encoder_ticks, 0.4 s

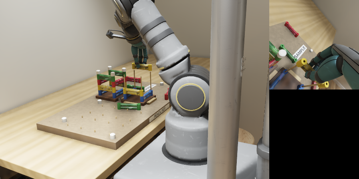R joints 163 -31 113 98 3 44 47, 404 -331 956, 0 3 -100, 2 -100 -3, 7, tips 12 28 105, 17 48 105, 3 48 105. Torso joints 477. Base. Camera -195 656 1230, 51 -80 -31, -85 -52 -5
3898,1699,3334,3162,2084,2545,2586,7,12,28,105,17,48,105,3,48,105,477,0,0,2048

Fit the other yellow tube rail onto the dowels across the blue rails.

3911,1689,3337,3159,2121,2545,2555,0,12,35,103,17,44,104,3,45,103,477,0,0,2048
